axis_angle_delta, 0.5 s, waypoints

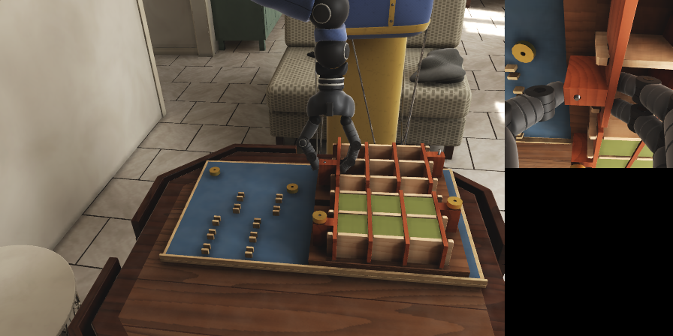R 837 -148 859, 32 -1 -95, 4 100 1, 44, tips 0 -33 176, 15 33 178, -15 33 178. Camera 1769 -151 1493, -81 -16 -57, -14 99 -8

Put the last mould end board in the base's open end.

position: 0.0 -0.1 -1.3; rotation: 0.97 0.04 0.26 0.1; gripper: 2.9; thumb: 0.0 2.5 -0.8; index: 0.0 -1.8 -0.5; middle: 0.0 -1.8 -0.5
